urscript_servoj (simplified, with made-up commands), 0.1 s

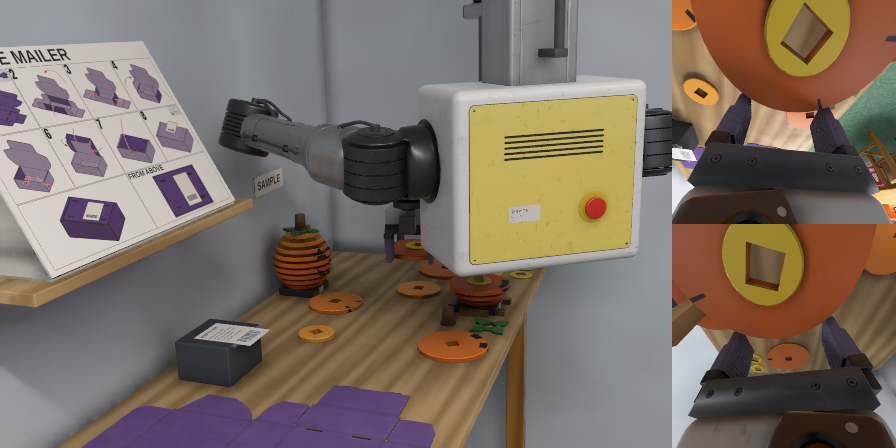R joints 79 15 -88 100 79 -92 -68, 463 23 147, 1 0 -100, 45 89 0, 86. L joints 98 30 -112 134 83 -73 77, 330 91 148, -1 1 -100, -45 -89 0, 74. Torso joints 312. Base. Camera -1103 532 592, 95 -19 -24, -21 -98 -5
right: servoj([1.3748, 0.2540, -1.5310, 1.7471, 1.3729, -1.5974, -1.1853])
right: rq_move(23)
left: servoj([1.7061, 0.5208, -1.9561, 2.3393, 1.4485, -1.2678, 1.3440])
left: rq_move(54)
set_torso([0.312])
set_base([0.000, 0.000, 0.0000])

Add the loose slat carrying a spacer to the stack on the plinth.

right: servoj([1.4345, 0.3169, -1.4976, 1.8239, 1.4515, -1.6330, -1.2696])
right: rq_move(25)
left: servoj([1.7546, 0.4243, -1.8586, 2.3196, 1.5499, -1.2978, 1.4928])
left: rq_move(56)
